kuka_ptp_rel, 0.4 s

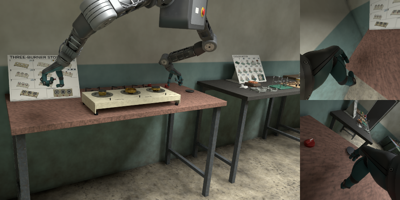R joints -30 40 6 96 13 -94 133, 201 -572 68, -1 1 -100, -64 -76 0, 86, tips 15 -4 124, 24 97 125, 7 97 126, -10 40 66. L joints 28 70 -62 106 21 -53 82, 486 399 176, 0 -1 -100, -92 -39 0, 18, tips 17 -24 106, 17 -71 107, 6 -43 74, -10 -40 66. Torso joints 588. Base. Camera -439 1311 490, 39 -88 -27, -90 -42 6

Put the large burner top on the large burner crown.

R: PTP_REL {A1 -4.57, A2 -2.52, A3 10.83, A4 -6.76, A5 5.36, A6 1.62, A7 2.58}
L: PTP_REL {A1 -0.03, A2 -0.03, A3 -0.02, A4 -0.03, A5 -0.05, A6 0.02, A7 0.03}
L: GRIP(18.6)
